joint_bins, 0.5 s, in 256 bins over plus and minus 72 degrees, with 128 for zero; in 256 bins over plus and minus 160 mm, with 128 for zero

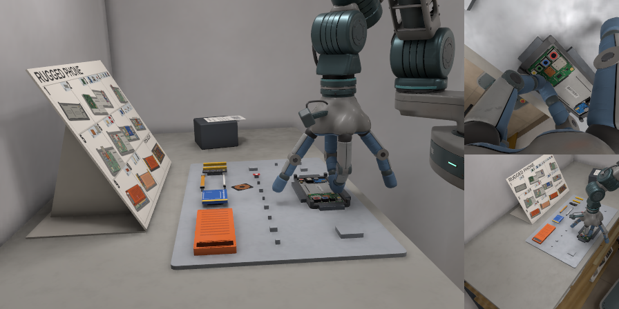R joints 47 -99 25 109 0 46 135, 406 172 38, 0 0 -100, 11 -99 0, 0, tips 0 -5 156, 105 0 153, 0 7 157, -97 0 155. Torso joints 539. Camera 524 933 286, 9 -97 -24, -100 -8 -4

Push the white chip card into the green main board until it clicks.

128 128 130 128 128 126 128 1 128 128 128 128 128 128 128 128 128 128 128 128 128
